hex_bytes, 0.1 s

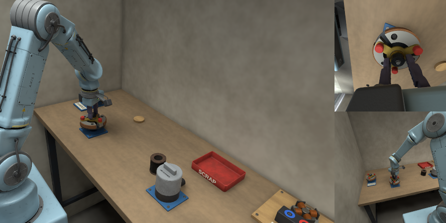R -268 546 978, 0 100 0, 29 0 96, 32. Camera 633, 4 46 89, 100 -9 0

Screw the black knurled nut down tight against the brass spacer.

7D880A8098008065878F3
